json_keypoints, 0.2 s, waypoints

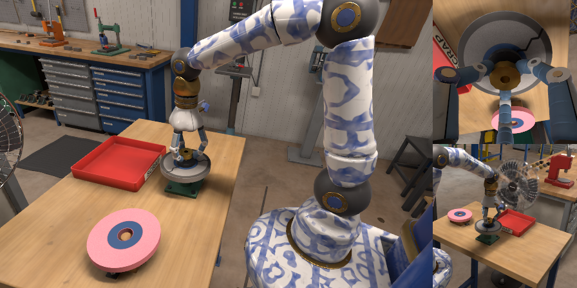R 461 -28 123, -1 0 -100, -79 62 1, 34, tips 0 -25 145, 22 12 146, -22 13 146. Base. Camera 192 469 503, 29 -80 -52, -92 -38 8
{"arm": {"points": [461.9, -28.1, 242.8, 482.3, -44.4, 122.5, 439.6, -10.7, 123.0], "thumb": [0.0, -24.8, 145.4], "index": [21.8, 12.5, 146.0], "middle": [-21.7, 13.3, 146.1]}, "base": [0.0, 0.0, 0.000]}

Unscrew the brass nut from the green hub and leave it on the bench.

{"arm": {"points": [460.9, -27.8, 246.8, 481.2, -46.7, 126.7, 440.7, -8.4, 126.8], "thumb": [0.0, -25.9, 145.4], "index": [23.0, 12.6, 146.1], "middle": [-23.1, 14.4, 146.2]}, "base": [-0.1, 0.1, 0.000]}
